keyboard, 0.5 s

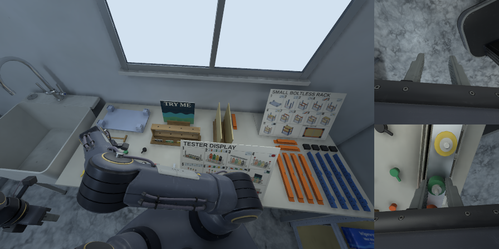R -339 666 283, 0 100 0, 16 0 -99, 29. L -500 615 53, 0 100 0, 100 0 -9, 42. Base. Head -25 52. Camera 798, 0 79 61, 100 0 0

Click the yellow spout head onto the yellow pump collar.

R> r7 z13
